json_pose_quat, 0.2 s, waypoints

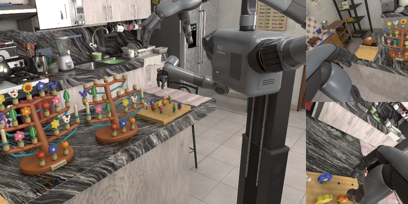R 142 -713 187, 2 -12 -99, 2 -99 12, 11, tips 17 27 124, 25 66 125, 6 44 75, -13 40 66. L 530 278 641, -2 -34 -94, -96 26 -7, 96, tips 17 13 122, 29 -106 123, 6 -107 125, -18 -107 121. Base. Camera 836 969 743, -33 -88 -35, -93 36 -3
{"right": {"position": [0.142, -0.713, 0.187], "rotation": [0.061, 0.998, 0.009, 0.009], "gripper": 0.011, "thumb": [0.017, 0.027, 0.124], "index": [0.025, 0.066, 0.125], "middle": [0.006, 0.044, 0.075], "ring": [-0.013, 0.040, 0.066]}, "left": {"position": [0.530, 0.278, 0.641], "rotation": [0.115, 0.595, -0.785, 0.131], "gripper": 0.096, "thumb": [0.017, 0.013, 0.122], "index": [0.029, -0.106, 0.123], "middle": [0.006, -0.107, 0.125], "ring": [-0.018, -0.107, 0.121]}, "base": [0.000, 0.000, 0.000]}

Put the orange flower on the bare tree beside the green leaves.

{"right": {"position": [0.110, -0.733, 0.156], "rotation": [0.061, 0.998, 0.009, 0.015]}, "left": {"position": [0.531, 0.278, 0.641]}}
